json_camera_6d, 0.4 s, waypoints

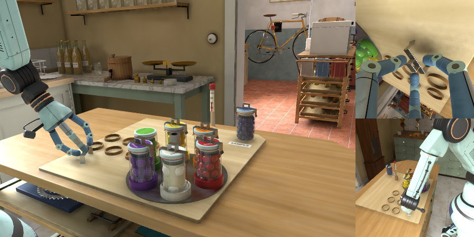R -273 81 851, 61 77 19, -33 3 94, 32, tips 0 -24 147, 21 12 147, -21 12 146. Base. Camera 366, -4 -95 -30
{"arm": {"position": [-0.273, 0.081, 0.851], "rotation": [-0.718, 0.642, -0.271, -0.333, 0.026, 0.943], "gripper": 0.032, "thumb": [0.000, -0.024, 0.147], "index": [0.021, 0.012, 0.147], "middle": [-0.021, 0.012, 0.146]}, "base": [0.000, 0.000, 0.000]}

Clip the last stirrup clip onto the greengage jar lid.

{"arm": {"position": [-0.273, 0.076, 0.850], "rotation": [-0.841, 0.429, -0.328, -0.404, -0.097, 0.909], "gripper": 0.032, "thumb": [0.000, -0.024, 0.147], "index": [0.021, 0.012, 0.146], "middle": [-0.022, 0.012, 0.146]}, "base": [0.000, 0.000, 0.000]}
